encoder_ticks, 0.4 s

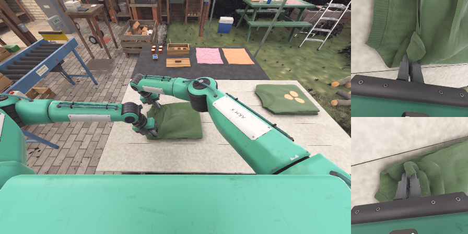R joints 80 -20 -108 39 84 -92 -120, 640 121 32, 0 -37 -93, 0 -93 37, 4. L joints 78 48 -106 123 74 -53 76, 437 122 34, 0 -36 -93, -1 -93 36, 5. Torso joints 644. Base. Head 0 54. Camera 129 3 625, 58 0 -81, 0 -100 0
2956,1826,821,2487,3002,1003,685,4,2936,2600,841,3443,2890,1442,2910,5,644,0,0,2048,2048,2663

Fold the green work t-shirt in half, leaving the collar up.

2957,1832,821,2496,3001,1003,689,0,2936,2598,841,3443,2889,1442,2911,0,644,0,0,2048,2048,2662
